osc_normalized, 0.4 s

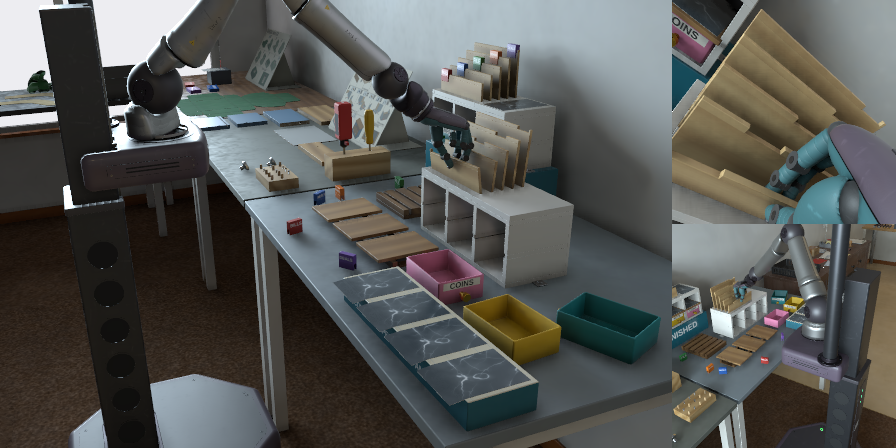R 659 -238 199, 16 -11 -98, 97 -16 17, 1, tips 15 36 125, 24 50 125, 6 54 125, -11 43 56, -22 42 51. Base. Camera -106 -1519 630, 33 87 -36, 93 -36 -3

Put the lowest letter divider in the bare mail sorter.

[0.002, -0.008, -0.016, 0.031, -0.293, -0.001, 1.00, 0.000, 0.000, 0.000, 0.000, 0.000, 0.000, 0.000, 0.000, 0.000, 0.000, 0.000, 0.000, 0.000, 0.000, 0.000, 0.000, 0.000, 0.000]
